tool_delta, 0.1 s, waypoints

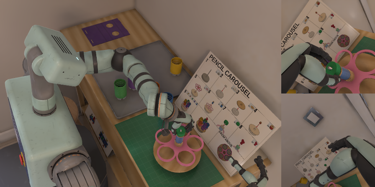R 290 748 415, -22 7 97, 91 37 18, 81, tips 13 -10 103, 18 89 104, 3 90 105. L 154 932 633, 0 100 0, -95 0 -32, 38, tips 13 -14 105, 18 -65 106, 3 -64 105. Base. Camera 1116, 1 75 66, 100 -1 0

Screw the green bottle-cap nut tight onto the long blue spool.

R500499500501499500500 L501501500500500501497t500497500i500504500m500502501
